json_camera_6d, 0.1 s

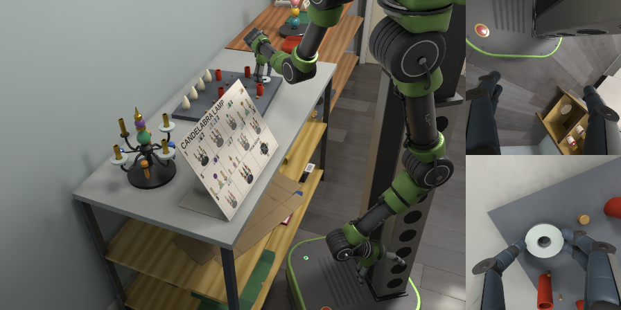R 148 -360 2023, 7 78 62, -57 54 -62, 51, tips 0 -34 145, 12 35 147, -12 35 147. L 486 384 1415, 45 65 61, 88 -46 -16, 126, tips 0 75 145, 12 -74 147, -12 -74 147. Base. Camera 1810, -7 -78 -62
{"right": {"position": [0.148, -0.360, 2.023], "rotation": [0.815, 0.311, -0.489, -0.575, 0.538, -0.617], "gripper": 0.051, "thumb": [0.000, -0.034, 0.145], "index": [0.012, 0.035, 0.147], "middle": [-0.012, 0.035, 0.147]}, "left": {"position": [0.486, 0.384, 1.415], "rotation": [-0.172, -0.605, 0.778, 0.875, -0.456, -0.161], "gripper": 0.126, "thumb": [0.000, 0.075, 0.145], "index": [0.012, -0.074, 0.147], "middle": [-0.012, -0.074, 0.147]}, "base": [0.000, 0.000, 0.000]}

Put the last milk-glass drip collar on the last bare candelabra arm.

{"right": {"position": [0.139, -0.384, 2.003], "rotation": [0.823, 0.303, -0.481, -0.563, 0.545, -0.620], "gripper": 0.037, "thumb": [0.000, -0.023, 0.143], "index": [0.012, 0.027, 0.146], "middle": [-0.012, 0.026, 0.146]}, "left": {"position": [0.486, 0.384, 1.415], "rotation": [-0.172, -0.605, 0.777, 0.875, -0.456, -0.162], "gripper": 0.126, "thumb": [0.000, 0.075, 0.145], "index": [0.012, -0.074, 0.147], "middle": [-0.012, -0.074, 0.147]}, "base": [0.000, 0.000, 0.000]}
